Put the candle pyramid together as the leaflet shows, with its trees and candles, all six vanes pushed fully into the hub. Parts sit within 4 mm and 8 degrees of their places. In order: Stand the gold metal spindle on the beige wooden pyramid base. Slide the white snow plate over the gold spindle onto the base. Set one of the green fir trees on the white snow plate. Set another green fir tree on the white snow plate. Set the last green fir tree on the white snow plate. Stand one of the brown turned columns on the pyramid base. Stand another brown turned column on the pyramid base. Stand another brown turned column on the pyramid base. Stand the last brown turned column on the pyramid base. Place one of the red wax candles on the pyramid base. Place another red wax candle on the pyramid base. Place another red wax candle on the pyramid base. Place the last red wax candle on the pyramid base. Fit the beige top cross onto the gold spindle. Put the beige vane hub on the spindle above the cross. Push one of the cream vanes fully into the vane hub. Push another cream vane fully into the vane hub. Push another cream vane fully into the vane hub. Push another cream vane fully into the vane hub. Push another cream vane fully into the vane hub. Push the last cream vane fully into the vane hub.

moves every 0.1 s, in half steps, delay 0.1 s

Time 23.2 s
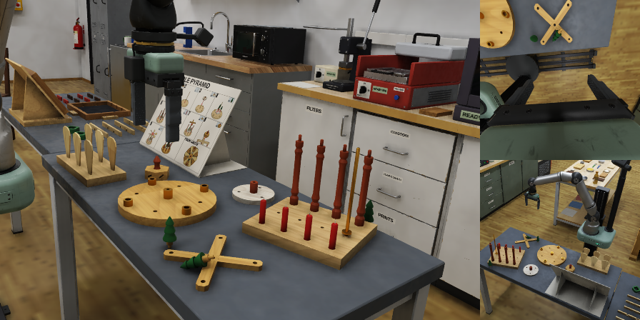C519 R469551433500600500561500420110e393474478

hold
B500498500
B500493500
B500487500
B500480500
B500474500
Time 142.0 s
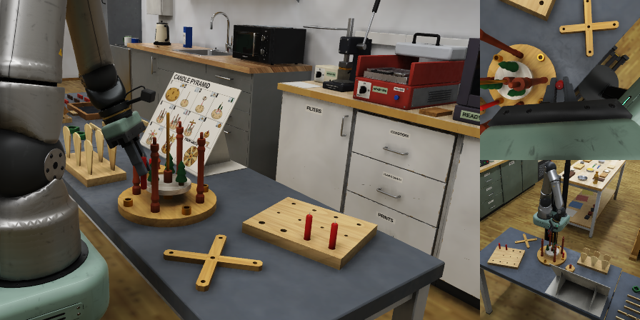C519 R449590493543590497493500400013e430466438

R441532585500472500500
R458546572500478502500
R469556556502482502500
R486548531502490500500
R497532512
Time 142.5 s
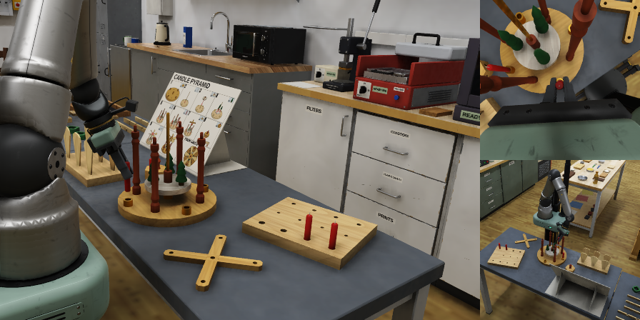C519 R438602510542590505512500401013e430475456

R498516502
hold
hold
R502500498
hold
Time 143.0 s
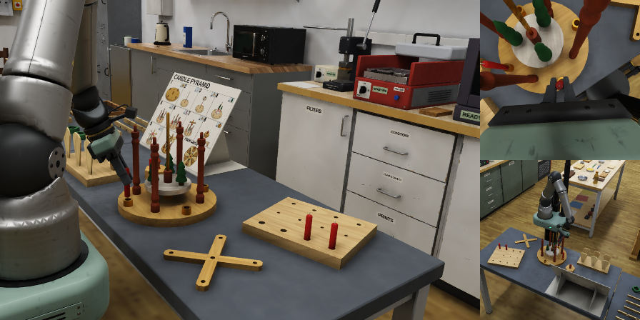C519 R438604510542590506513501401013e429476458

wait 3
R502502498
R502504498
R502508498498500500500
R502510498
R502514500
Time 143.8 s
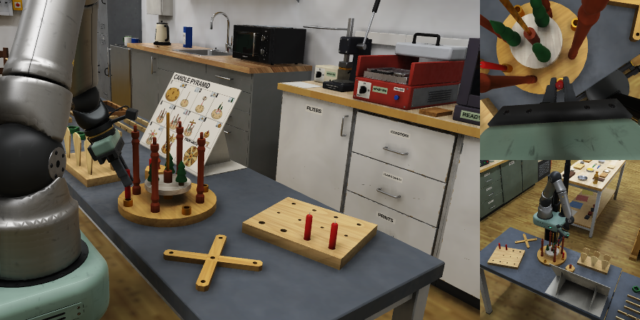C519 R439605509542590505512500401013e429477459

R500516500
R500518500
R500516500
R500510500
R500504500
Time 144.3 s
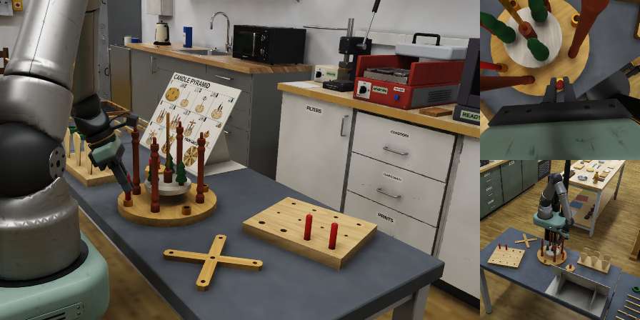C519 R439609509542590505512500401013e429479462

hold
hold
hold
R500502500500500500517
hold
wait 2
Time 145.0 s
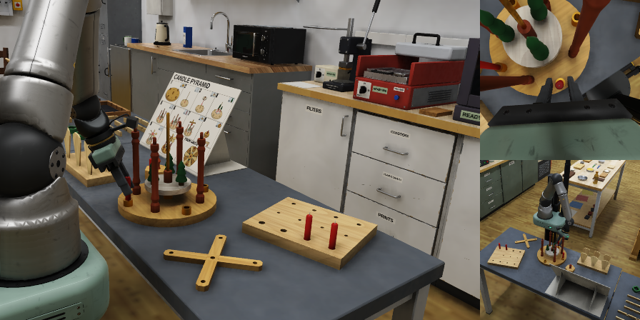C519 R439610509542590505513500401030e429479462

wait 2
R490480499
R482458497
R479448491
R485448481500502500500
R505456454502512504500
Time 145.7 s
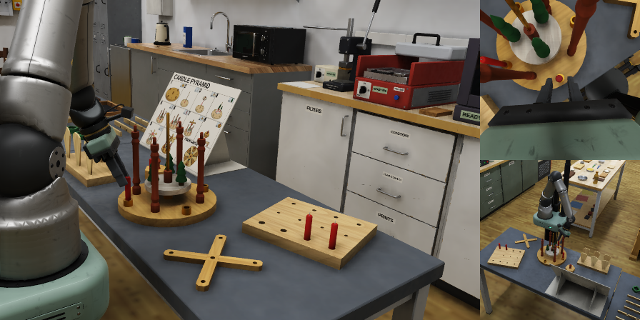C519 R435601508542590505512500401030e428473454

R530466428504520506506
R550474417504526508500
R560482417505530510500
R570488420505532512500
R576492426505532512500
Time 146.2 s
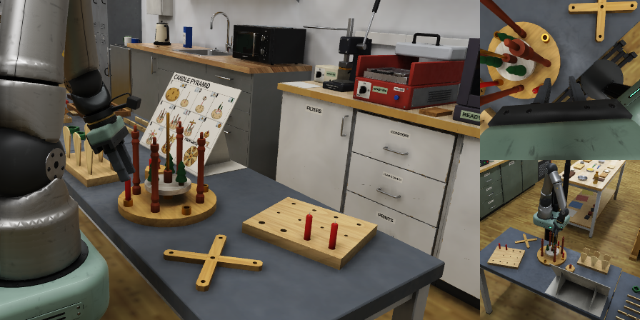C519 R446593488536593500490504401036e430465433

R582494433507532510500
R587496439507532510500
R591498445505532510500
R594498453505530510500
R598500463505530510500
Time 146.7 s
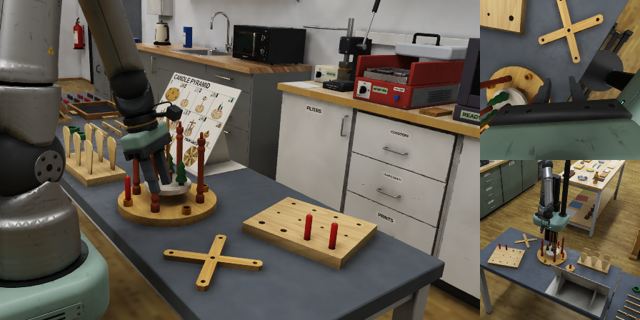C519 R470592471526597496460507409036e434463423

R600502468504530508500
R603504476504530508500
R603504484507530510500
R604506492507532510500
R604508498505532510500
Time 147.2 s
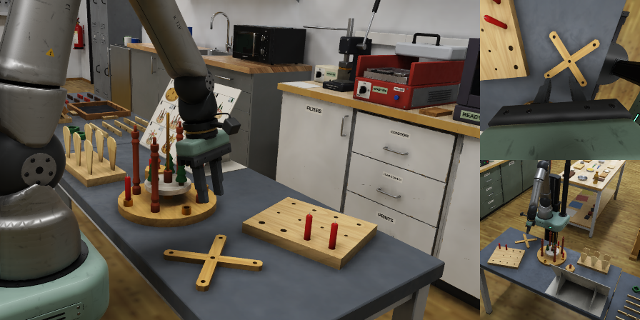C519 R498593464515599496435507424036e448466428

R603510506505530510500
R603510514506530508500e579534520
R603512520506532508500
R602514526507532510500
R596516533507528510500
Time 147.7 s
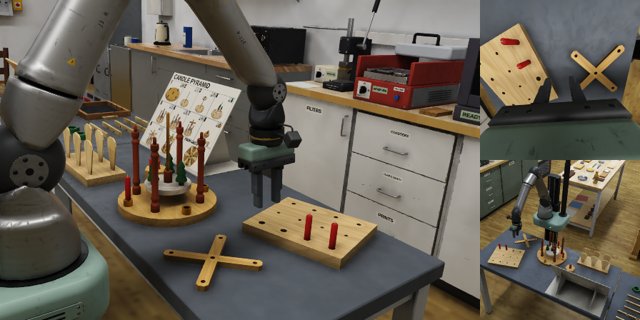C519 R524595467506600497417504445036e465474433

R588518533504524508500
R566520528504516504500
R541520522502508500500
R519512511
hold
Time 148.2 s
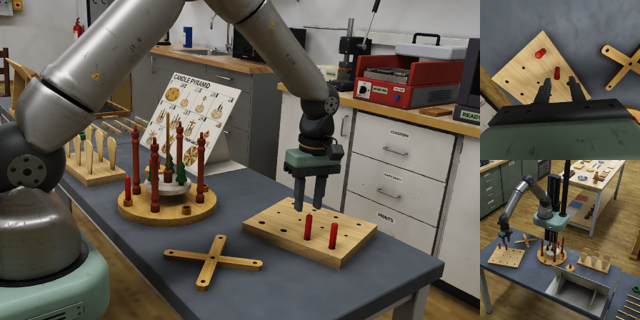C519 R544601475499600500408500462036e482487440

hold
hold
hold
R500514500500502500500
R500530498
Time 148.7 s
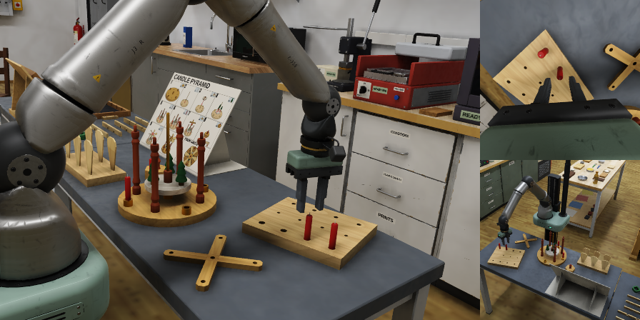C519 R545601475500600501408500462036e482487440

R500540498
R500542498502500500500
R500538498
R500530500
R500516500
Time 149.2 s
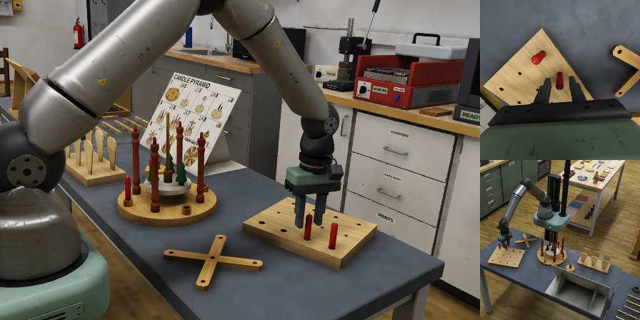C519 R545611474500600501407500463036e486491442

hold
R500500500
R500500500500500500464
hold
hold
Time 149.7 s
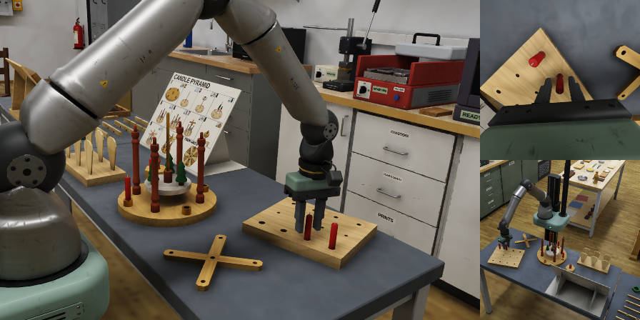C519 R545613474500600501407500463014e487492442

hold
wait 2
R500482500
R498460502
R487444513
R475438525
